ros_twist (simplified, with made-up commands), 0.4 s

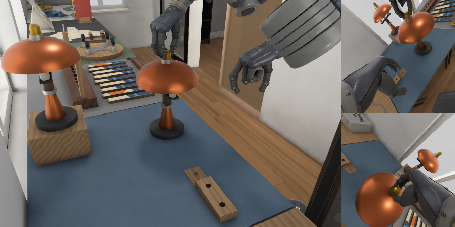R 551 25 1077, -1 -1 -100, 62 79 -1, 18, tips 14 31 124, 24 64 126, 6 63 125, -10 41 57, -21 41 52. L 294 142 1033, 0 0 -100, -98 -20 -1, 55, tips 15 -12 124, 24 -82 126, 6 -82 126, -10 -40 66, -22 -39 59. Base. Camera 380 851 1348, 16 -85 -51, -98 -19 0

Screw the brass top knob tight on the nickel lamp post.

right_twist: {linear: {x: -0.001, y: 0.002, z: -0.001}, angular: {x: 0.01, y: -0.01, z: -1.92}}
right_gripper: {position: 0.003}
right_thumb: {thumb_x: 0.000, thumb_y: 0.000, thumb_z: 0.000}
right_index: {index_x: 0.000, index_y: 0.000, index_z: 0.000}
right_middle: {middle_x: 0.000, middle_y: 0.000, middle_z: 0.000}
right_ring: {ring_x: 0.000, ring_y: 0.003, ring_z: -0.003}
right_little: {little_x: 0.000, little_y: 0.001, little_z: -0.002}
left_twist: {linear: {x: 0.000, y: 0.000, z: 0.000}, angular: {x: 0.00, y: 0.00, z: 0.00}}
left_gripper: {position: 0.056}
left_thumb: {thumb_x: 0.000, thumb_y: 0.000, thumb_z: 0.000}
left_index: {index_x: 0.000, index_y: 0.000, index_z: 0.000}
left_middle: {middle_x: 0.000, middle_y: 0.000, middle_z: 0.000}
left_ring: {ring_x: 0.000, ring_y: 0.000, ring_z: 0.000}
left_little: {little_x: 0.000, little_y: 0.000, little_z: 0.000}
cmd_vel: {linear: {x: 0.000, y: 0.000}, angular: {z: 0.000}}
